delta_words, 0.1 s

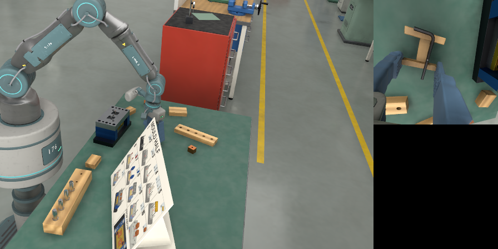R -79 895 1326, -9 99 7, -77 -11 63, 68. Base. Camera 924, 6 53 84, 99 -11 0

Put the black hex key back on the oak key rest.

R right 5 near 3 cw 11 close 10 B500500500
